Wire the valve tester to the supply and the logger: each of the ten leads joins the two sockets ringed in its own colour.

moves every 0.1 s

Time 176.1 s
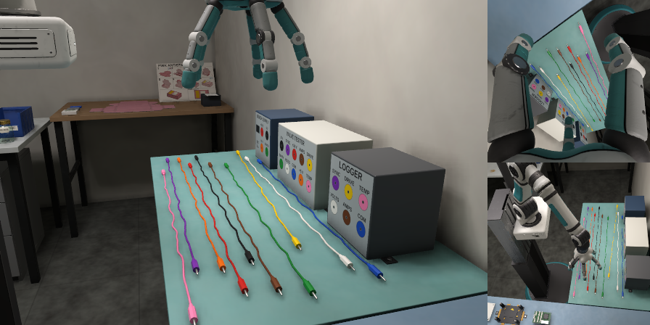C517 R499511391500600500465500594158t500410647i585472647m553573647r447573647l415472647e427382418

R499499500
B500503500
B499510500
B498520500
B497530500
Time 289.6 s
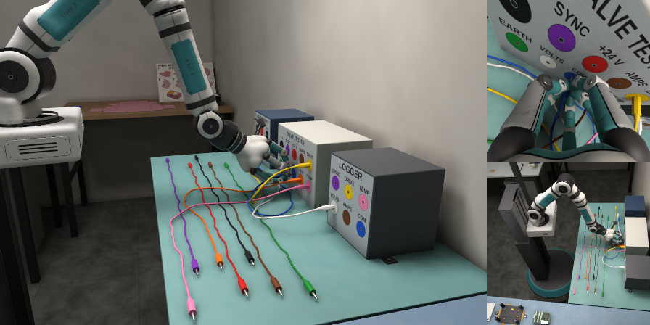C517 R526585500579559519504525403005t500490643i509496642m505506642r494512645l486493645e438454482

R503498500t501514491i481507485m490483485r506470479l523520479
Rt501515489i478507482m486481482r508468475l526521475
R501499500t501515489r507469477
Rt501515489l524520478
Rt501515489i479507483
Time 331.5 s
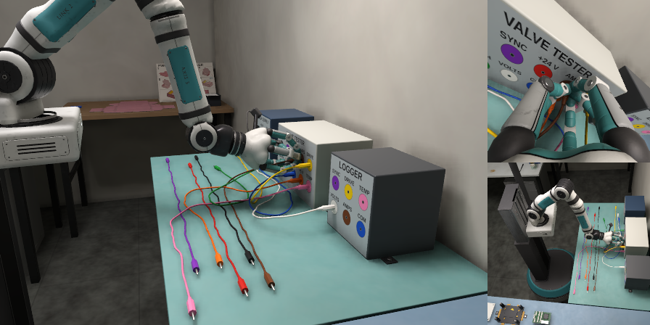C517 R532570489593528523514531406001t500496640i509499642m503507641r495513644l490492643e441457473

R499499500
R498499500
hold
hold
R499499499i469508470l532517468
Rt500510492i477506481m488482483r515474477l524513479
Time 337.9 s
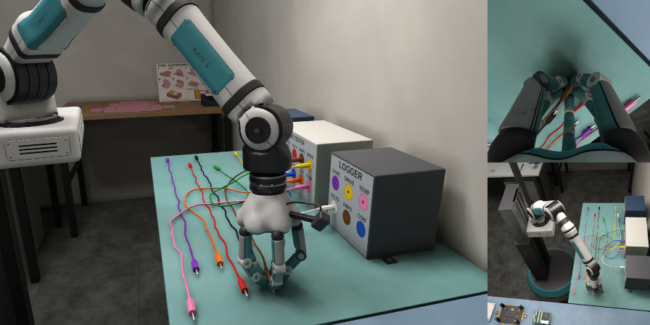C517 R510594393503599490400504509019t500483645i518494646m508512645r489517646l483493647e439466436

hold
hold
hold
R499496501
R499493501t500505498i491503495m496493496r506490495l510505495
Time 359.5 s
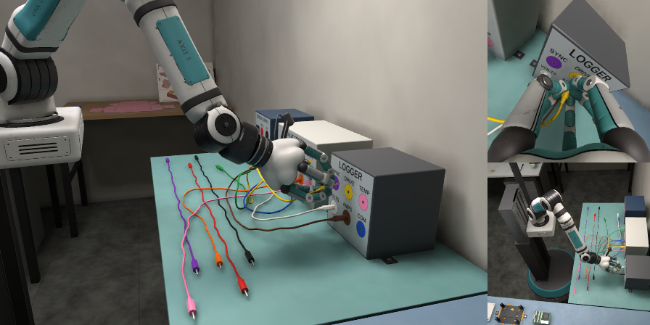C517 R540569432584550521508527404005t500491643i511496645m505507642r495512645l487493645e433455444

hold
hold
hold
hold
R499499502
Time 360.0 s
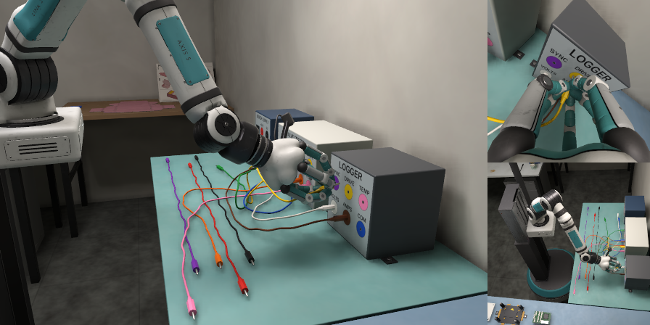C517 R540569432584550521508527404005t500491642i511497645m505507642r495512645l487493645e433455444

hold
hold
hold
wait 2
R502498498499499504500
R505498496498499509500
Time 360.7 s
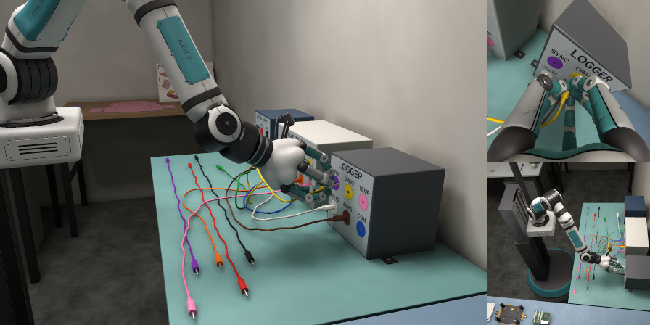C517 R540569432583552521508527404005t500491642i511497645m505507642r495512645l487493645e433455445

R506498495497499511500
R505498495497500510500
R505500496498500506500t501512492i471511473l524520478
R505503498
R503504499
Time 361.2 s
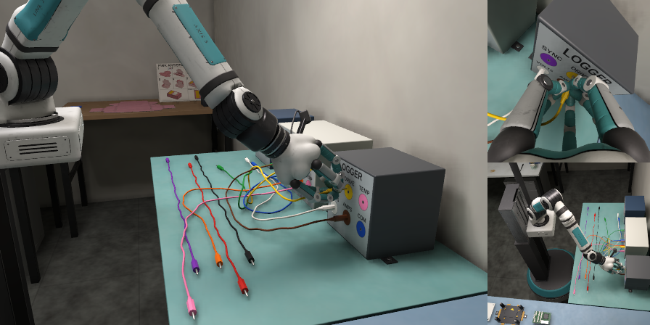C517 R544570430574564520505524403005t500491642i511497645m505507642r495512645l487493645e434455446

R501502499
R501502500t501511493r509469476
R502502500
R503500501
R502498501
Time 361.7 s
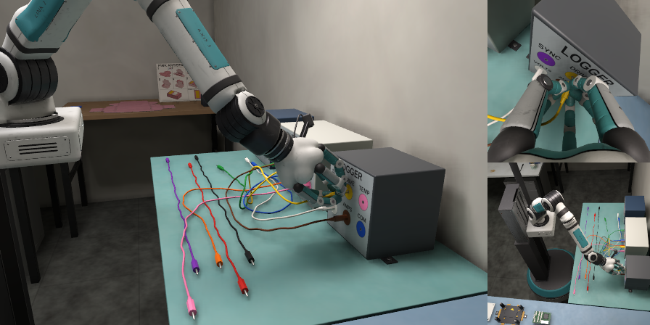C517 R545571430574564520505524403005t500491642i511497645m505507642r494512645l487493645e435456445

R502498502
R502498502
hold
Rt501511493m489484486l524521478
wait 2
R499499501502500493500t501517487i465513461m484477476r516463464l531523467
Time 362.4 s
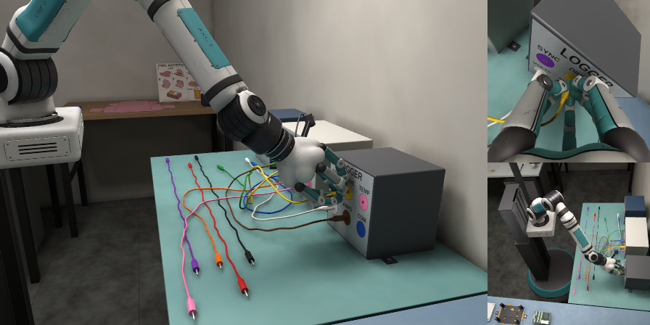C517 R545571430574564520505524403005t500491642i511497645m505507642r494512645l486493645e435456445

R498500501504500487500t501519486i463513459m483475474r517462461l533524465
R498500500504500484500t501519486i463513458m482475473l533524464
R498499500504499483500t501518487
R498498500504499483500
R499500501504500484500t500520483i468510467m482473470r516462462l534522465
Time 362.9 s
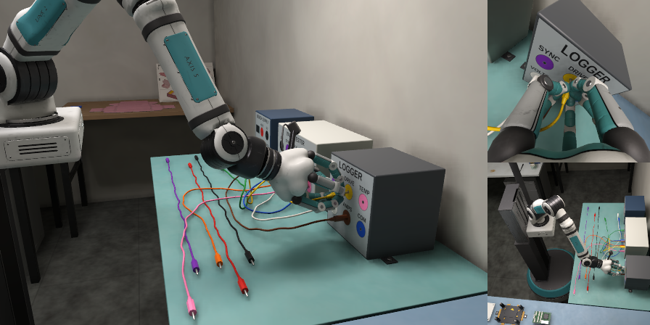C517 R545572430588541524512529405004t500493641i508498643m504507642r495513645l487494644e438462441

R499500501504500483500l534522464
R500498501503500485500
R502497501501500496500i467510467r521465463l536514466
R503495502498500507500t500520484
R505494503497500511500l535515466
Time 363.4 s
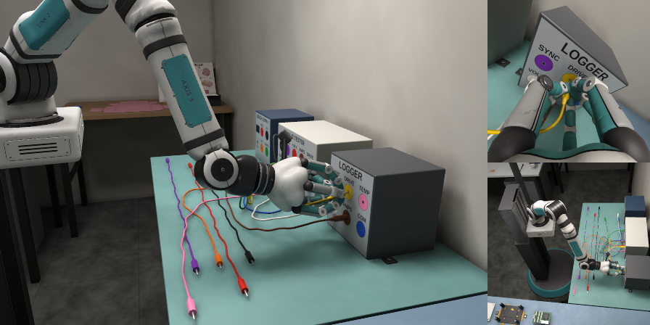C517 R545572430592530524515530406002t500493641i508498643m504507641r496512645l491492643e440466439

R506496503497500511500l532518467
R508497503498499504500
R508499503500500497500
R508500503502500492500
R511500503503500491500
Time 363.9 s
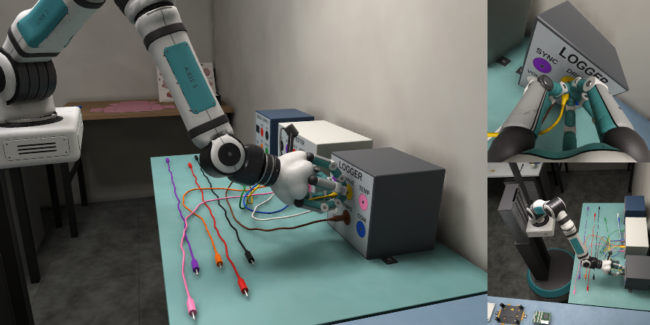C517 R546571430591534524514529405002t500494640i508498643m503507641r496512645l490491643e440465440

R512500503502500493500
R513500504
R516500505
R518499505
R517500505
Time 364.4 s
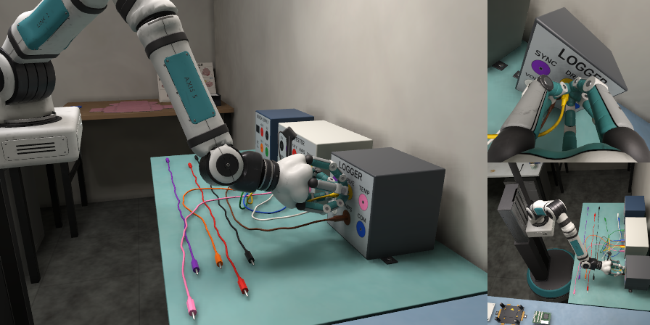C517 R547571431593528524515530406002t500494640i508498643m503506641r496512645l490491643e441467439

hold
Rm483474472r520466464l532519468
hold
R511501503
R506500502
R501499501
R499499500
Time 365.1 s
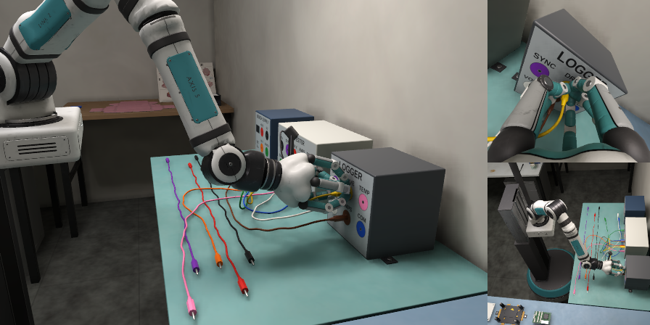C517 R548571431593528524515530406001t500494640i508498643m503506641r496512645l490491643e441467440

R498499500
Rl532519467
R499499501t500517487i469509471m484476475r519468468l530518471
Rt500512492i475507479m487481482r515472476l525515479
Rt500511493i476507481m488482484r514474478l523515481
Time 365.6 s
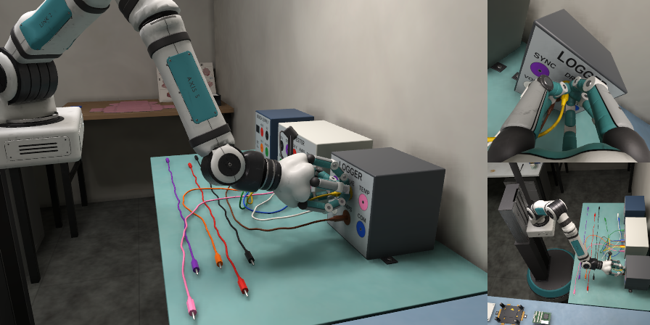C517 R548571431593528524515530406002t500494640i508498643m503506641r496512645l490491643e441467439

Ri476507480l523515480
Rt500512492r515473477l524515480
Rt500510493i478507482m490485486r513476480l522512482
Rt500499499i491502493m497495496r505487491l510507493
R498499500t500487504i508497501m507508503r495502499l494502501
R497498500t500484506i513495503m510513506r491507502l488500503
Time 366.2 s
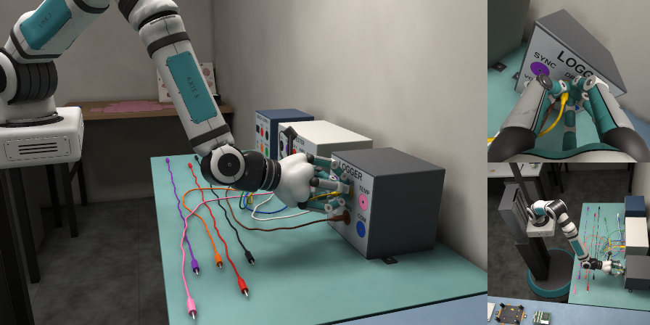C517 R548571431593528524516530406005t500490641i511496644m505507641r495513645l488489644e441467439

R492496499r490507502
R487492497i508498502m506508503r491506502l492502501
R482487497499501501500r497502501l495502501
R478483500498501502500t500499500l498502500
R475483508496501505500t500497499i503499500m502503500r500501499l498500500
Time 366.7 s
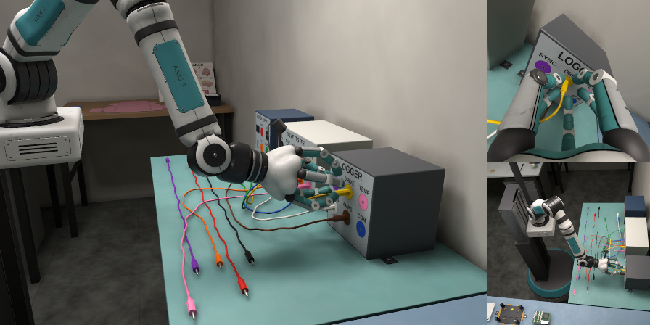C517 R541566430593530523514529405032t500477647i523493646m514519646r485520647l477493647e436460440

R473485520493502508500t500494499i506498500m504505500r498504499l495498500
R472488532489503512500t500491500i508497500m505507500r496507500l492497500
R472492542486502514500t500489500i510497500m506509500r494509500l490496500
R473496547486499515500t500489500i511496500m507510500r493509500l489496500
R474498549487497515500t500489500i511496500m507510500r493510500l489496500
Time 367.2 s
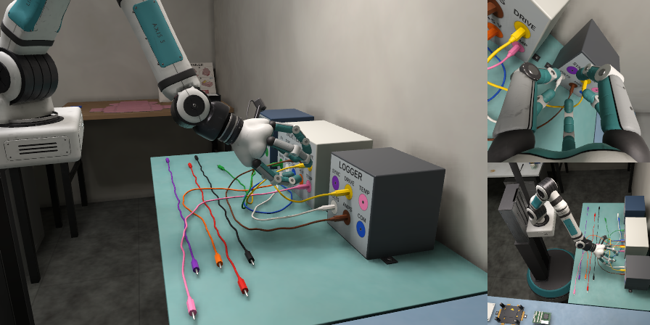C517 R527562445586550513507513401051t500465646i532490646m520527646r480527646l468490646e422442456

R477499549487495514500t500489500i512496500m507510500r493510500l489497500
R479500550488492514500t500489500i511496500m507509500r493510500l489497500
R481502550488490513500t500489500i511496500m507509500r493509500l488496500
R483503549487487513500t500489500i511497500m507510500r493509500l488496500
R484504549486485513500t500489500i512497500m507510500r493510500l488496500
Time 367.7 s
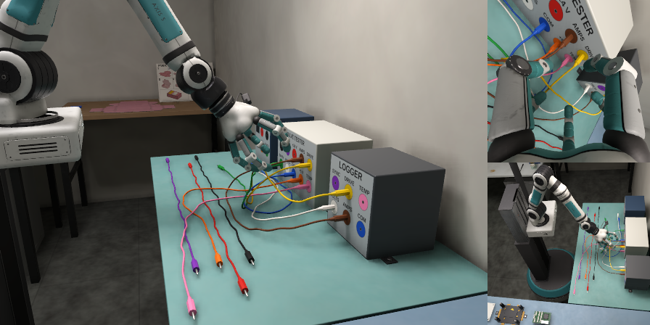C517 R514563474566574508523490403090t500446646i550484646m531542646r469542646l450484647e411435471

R486504548486484512500t500491500i510497500m506509500r494509500l490497500
R485506548486482511500t500494500
R486507549486482511500m502503500r498503500l497499500
R485508551487482511500
R486508551488483511500
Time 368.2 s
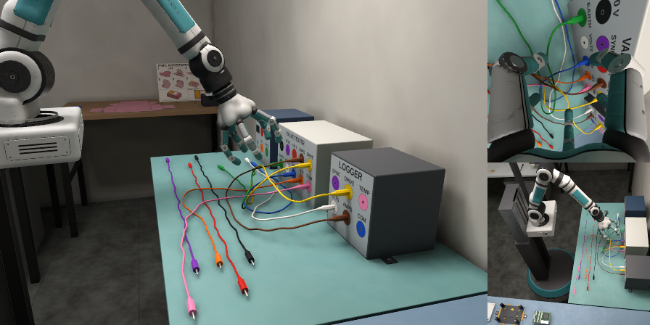C517 R506567501547588504556474421110t500437646i559481646m537551646r463551647l440481647e411436481

R487508551489485512500
R487509551490487513500
R487509551492489514500
R488509551494490514500
R488509550495491515500
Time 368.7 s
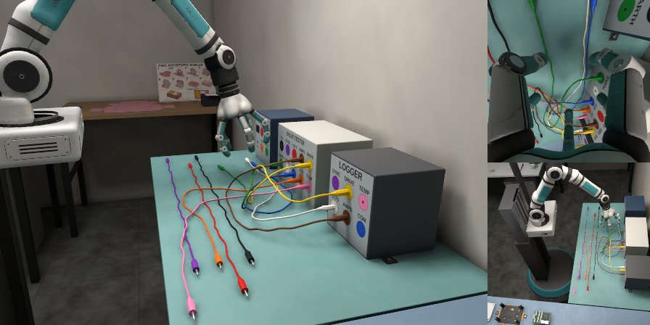C517 R499572529524597496579478442110t500437646i559481646m537551646r463551647l440481647e418442495

R488510550496492516500
R488510550497493517500
R488511549498492519500
R488511547500492520500
R488511543502493519500
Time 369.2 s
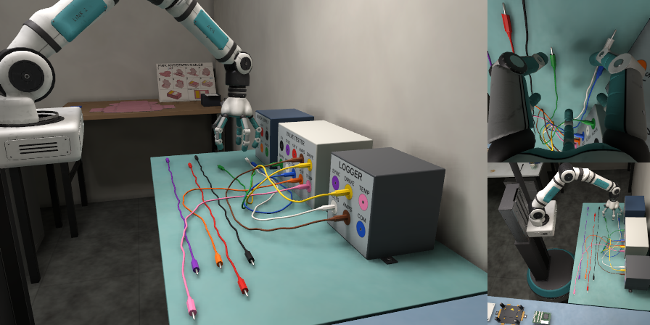C517 R492578557491599491590504456110t500437646i559481646m537551646r463551647l440481647e429459512

R490508535503494516500
R493505523503495512500
R496502511502497507500
R498500503
hold
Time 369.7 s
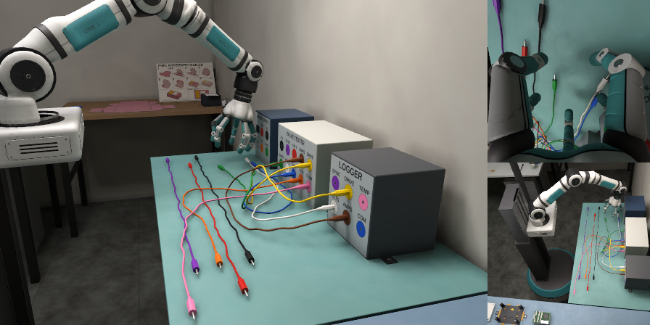C517 R488581569473596493590522463110t500437646i559481646m537551646r463551647l440481647e435470518

hold
hold
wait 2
R500499498
R500499497
hold
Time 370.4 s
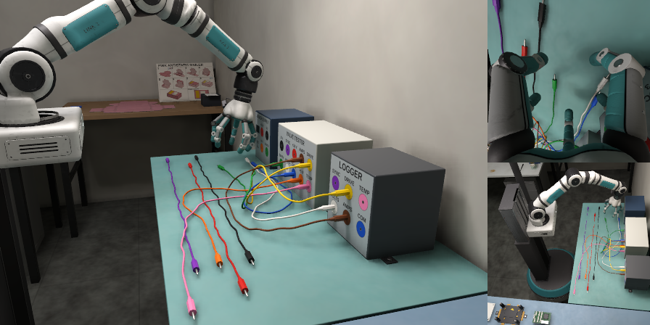C517 R488581568474596493590522463110t500437646i559481646m537551646r463551647l440481647e435470518

hold
hold
R502503500
R506507501
R509512501
R510515501500501500500
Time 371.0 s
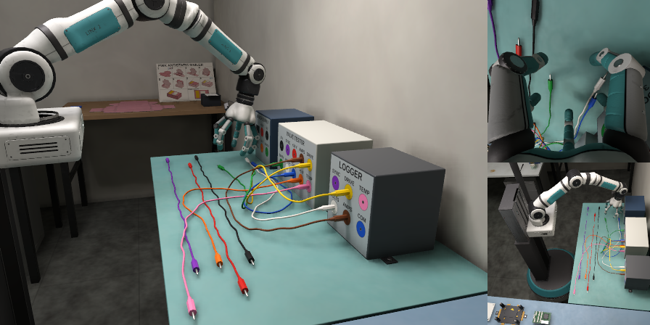C517 R490585569474596493590522463110t500437646i559481646m537551646r463551647l440481647e437474519

R507513501
R503510500
R502508500501500500500
R501507499m502503500
R498504498m503503499
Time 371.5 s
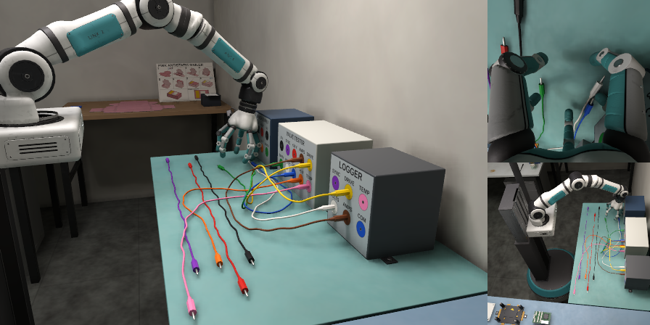C517 R492591569474596493590522462108t500437646i559481646m535549647r463551647l440481647e439478520

R494502497m503504499
R488500496
R485499495m501501500
R487499496
R491499497
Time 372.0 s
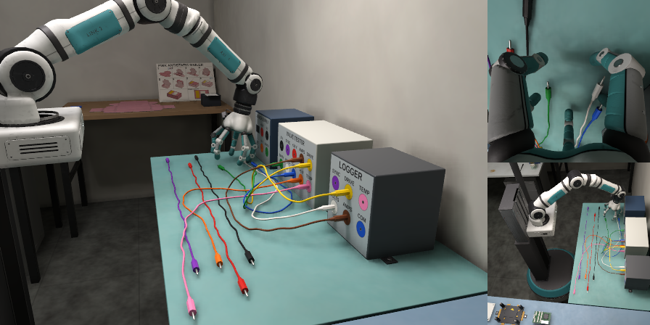C517 R487592568474596493590522462112t500437646i559481646m539553646r463551647l440481647e437474520

R495499498m499499500
hold
Rm499498501
Rm498498501
Rm498498501
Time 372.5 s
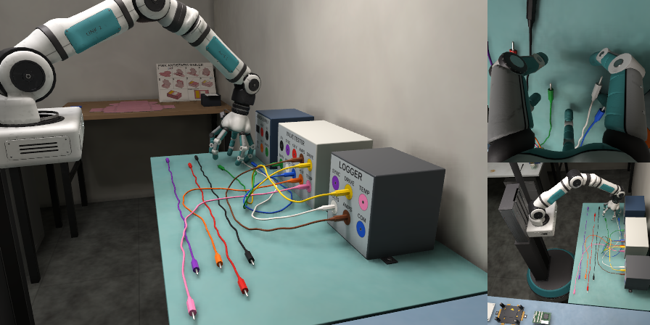C517 R486591568473596494590522462111t500437646i559481646m538552647r463551647l440481647e436473520

Rt500502500i498501500m500499500r501498500l501500500
R499496499t500505500i495502500r503496500l505502500
R500492499t500508500i492503500m500501500r505493500l508503500
R501485499500499500500t500510500i490503500r506491500l510503500
R501480498501498499500t500511500i489503500r507491500l511503500
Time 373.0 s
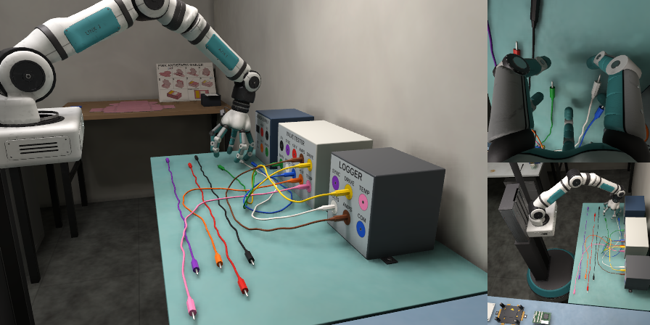C517 R486588568473596493590522463100t500445647i552483646m538552647r468545647l447483647e435472519

R499480495504494497500t500511500i489503500r507490500l511504500
R498483492506490495500t500511500i489504500r507490500l511504500
R502487491509486493500t500511500i489504500r507490500l511504500
R509490491511484491500t500511500i489504500r507490500l512504500
R518492493510483489500t500511500i489503500r507491500l512504500
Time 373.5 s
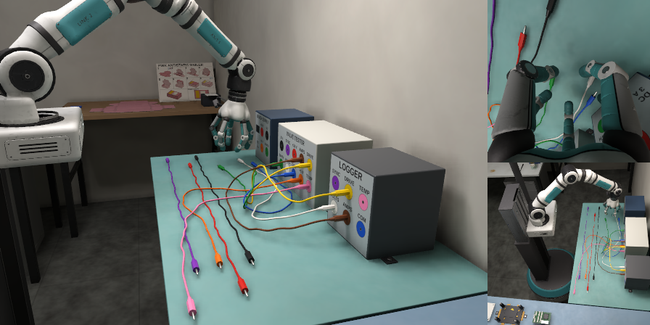C517 R488581565485599502598516485077t500462647i536488647m537552647r478530647l464488647e430461513

R524493495508485489500t500511500i489504500r507491500l512504500
R521495498506489492500t500504500i497501500m499498500r502498500l503501500
R515496499504493495500t500509496i487504494m489484498r508489494l513504494
R508497499502496497500t500501500i498500500m500499500r501498500l502501500
Rt500503501i497501501m500501500r502497501l503501501
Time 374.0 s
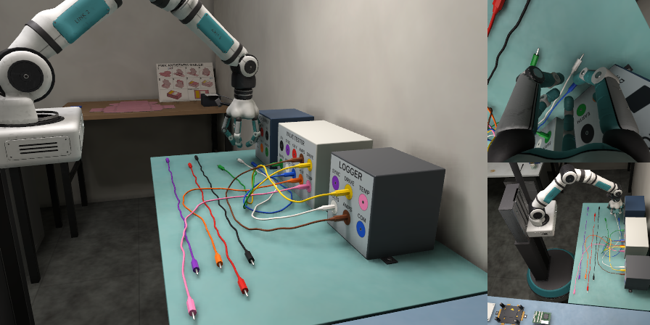C517 R498579564496599510600503505052t500475645i523493644m532543646r486519644l478493644e431459510

Rm502503500
Rm498497500
Rt500501500i499500500m496495500
Ri499500500m494493500
Rm493492500
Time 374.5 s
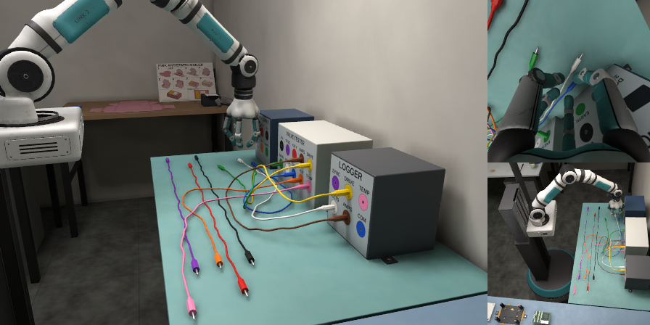C517 R498579564497599510600503505050t500476647i523492647m530541647r486520647l477493647e431458510

Rm493491500
Rm493490500
Rm493490500
R499499499m493490500
R498499499m493490500
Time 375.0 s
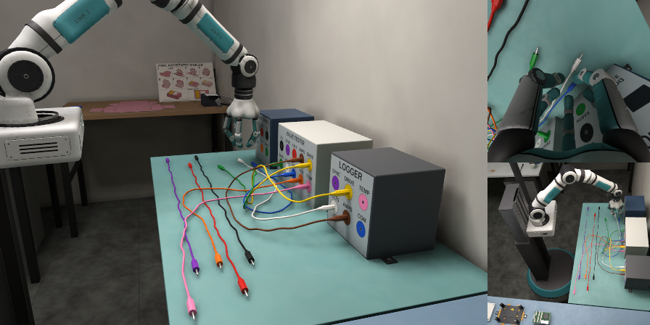C517 R498579564497599510600503504039t500476647i523492647m520527647r486520647l477493647e431459510

Rt500508496i490503495m494492495r506491495l510503495
Rt500501500i500501500m496495499r500499500l500500499
R500499499t500499501i502500501r499502501l498499501
Rt500496502m500500502r497504502
R499502501i502499501l498499501
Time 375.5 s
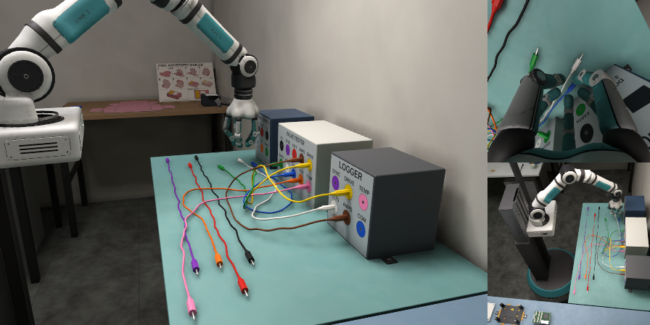C517 R498579564497599510600503504031t500477647i522493646m514520646r487518646l478493646e430459510

R498508504500498500500
R498517510500496500500
R497526515500494500500
R497527516500493500500
R497522512500495500500
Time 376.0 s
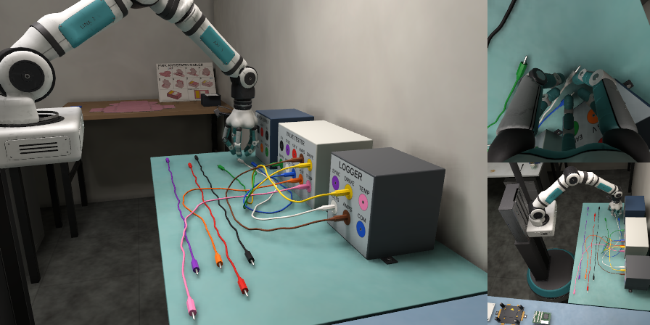C517 R497589571495599509599503513032t500476647i522493646m514520646r486519647l477493646e434466515

R498516506500497500500
R499510502
R499507500
R499504499
R499502499t500504500i497501500m498497500r502497500l503501500
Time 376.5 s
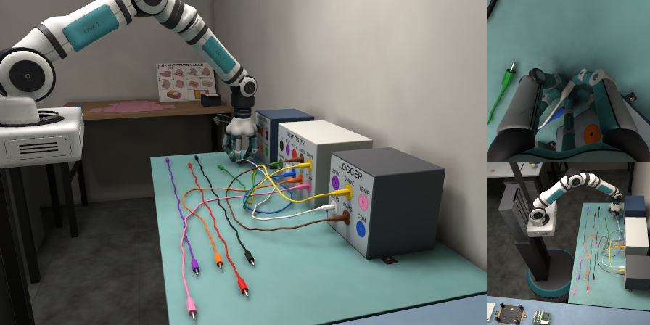C517 R496595573495599509599504515032t500476647i522493646m514520646r486519647l477493646e435470518

R499500500t500505500i495501500m497496500r503496500l504501500
R498500502t500505500m497496500l504501500
R498500502t500505500i495502500m497496500r501500500l505502500
R498500501t500502500i497501500r501499500l501501500
Rt500501499i498501499m499498499r503496498l503501498
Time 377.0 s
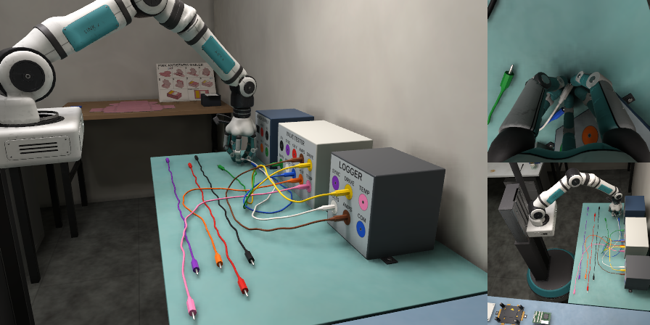C517 R496595574495599509599503515022t500483647i518494647m511515647r488518647l481494647e435470518

R499499499
R499496499r502496498
R499494499i499501499m500500499
hold
hold
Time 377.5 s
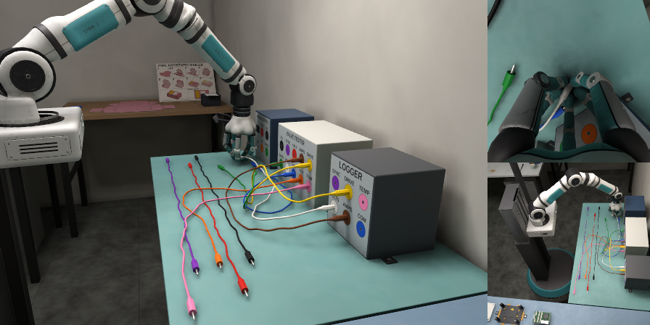C517 R496594574495599509599504515019t500483646i517494646m510513645r490516646l482493646e435470518

hold
R500496499
R500493498t500506497i492503495m495494496r505491495l509504495
R501487495t500513492i481506488m489485489r512482487l519508488
R503483491t500520487i472509479m484478480r517475478l528511479
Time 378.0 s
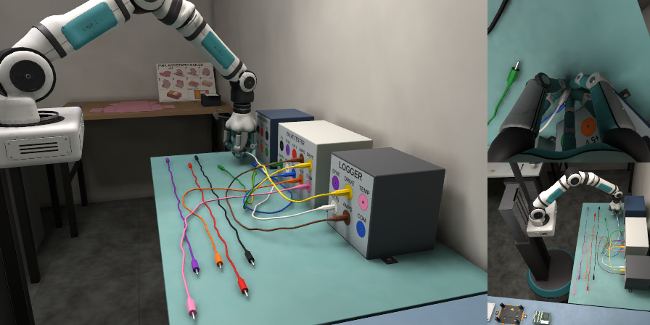C517 R496590573495599509599503515008t500488643i513496643m506508641r494513644l487493644e434468517

R507481484m487482484r515476479l526512480
R509481479t500514490i478507482m488484486r512477481l523513481
R506488484t500514491l523513482
R502495494t500513491
hold
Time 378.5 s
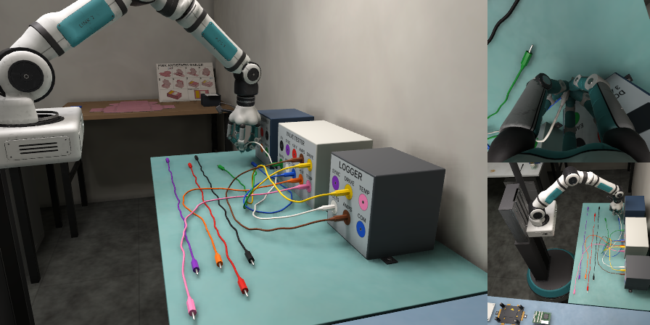C517 R499585567495599509599504515006t500490642i511496642m505507641r495512643l488493643e434464513

hold
Ri477508482m489485487r511476482
R497496497501502499500
R493491493501504498500
R487484486502509496500
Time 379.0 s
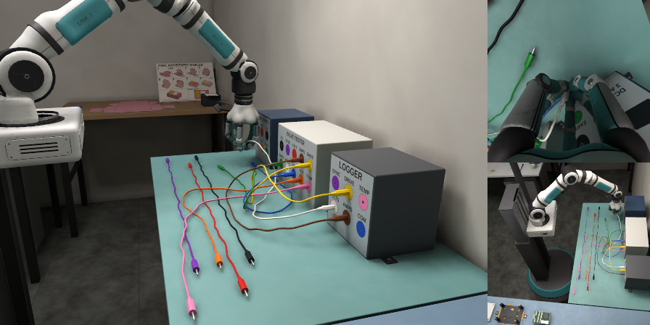C517 R498583566497599510599502512006t500490642i510497643m505507641r495512644l488493643e432461512

R481476479504514493500i477508480r510476481l522514481
R477471474506518491500
R477471471508521490500
R480475470509522490500
R485479470509521491500
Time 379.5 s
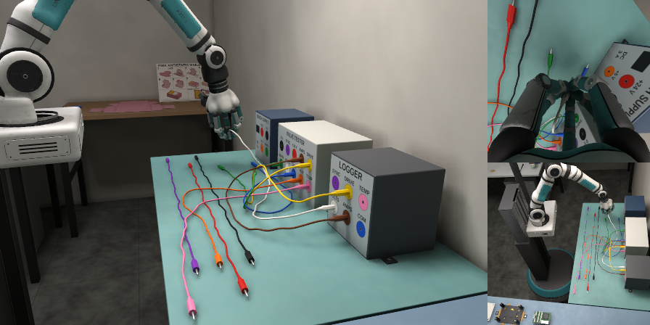C517 R488570553518596520596486477006t500490642i510497643m505507641r494512644l488493643e414441498

R489483471510521491500i476508479r509475481
R493487472511521491500
R497490472512521492500t500513492l522515482
R501493473512521492500
R505497474512521492500
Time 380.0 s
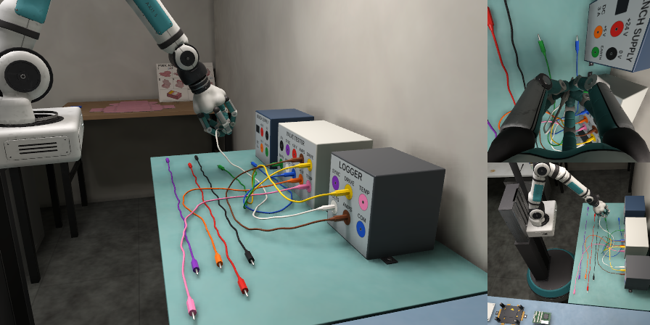C517 R486563537545585527574482435006t500490642i510497643m505507641r494512644l487493643e401433487

R508500475513521493500
R513504474513521493500
R517507475514521493500
R520511476515521493500t500512492i475508478m490485488r508474481l522516481
R524515478515520494500
